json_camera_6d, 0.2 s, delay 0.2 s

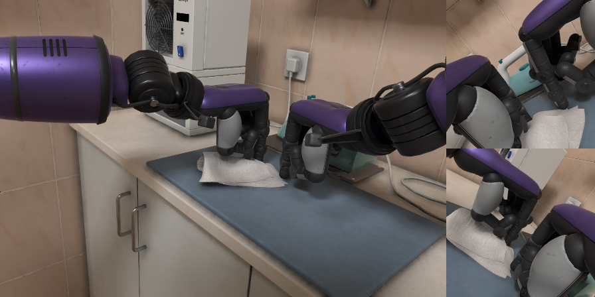R 141 50 804, -25 68 69, -16 -73 67, 0, tips 37 77 141, 30 84 218, 11 76 130, -17 70 116, -39 68 105. L 84 15 875, 33 74 59, -67 62 -41, 0, tips 37 -77 141, 32 -71 213, 10 -76 130, -18 -70 115, -39 -68 104. Camera 1204, 7 -93 -37
{"right": {"position": [0.141, 0.050, 0.804], "rotation": [-0.956, -0.059, -0.287, -0.156, -0.728, 0.668], "gripper": 0.000, "thumb": [0.037, 0.077, 0.141], "index": [0.030, 0.084, 0.218], "middle": [0.011, 0.076, 0.130], "ring": [-0.017, 0.070, 0.116], "little": [-0.039, 0.068, 0.105]}, "left": {"position": [0.084, 0.015, 0.875], "rotation": [0.669, 0.254, -0.699, -0.666, 0.622, -0.411], "gripper": 0.000, "thumb": [0.037, -0.077, 0.141], "index": [0.032, -0.071, 0.213], "middle": [0.010, -0.076, 0.130], "ring": [-0.018, -0.070, 0.115], "little": [-0.039, -0.068, 0.104]}}

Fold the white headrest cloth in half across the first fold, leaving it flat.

{"right": {"position": [0.141, 0.052, 0.804], "rotation": [-0.956, -0.058, -0.287, -0.158, -0.723, 0.672], "gripper": 0.000, "thumb": [0.037, 0.077, 0.140], "index": [0.032, 0.072, 0.213], "middle": [0.010, 0.076, 0.130], "ring": [-0.018, 0.071, 0.116], "little": [-0.039, 0.068, 0.105]}, "left": {"position": [0.084, 0.012, 0.876], "rotation": [0.669, 0.258, -0.697, -0.667, 0.621, -0.411], "gripper": 0.000, "thumb": [0.037, -0.078, 0.141], "index": [0.032, -0.072, 0.212], "middle": [0.010, -0.076, 0.130], "ring": [-0.018, -0.070, 0.115], "little": [-0.039, -0.068, 0.104]}}
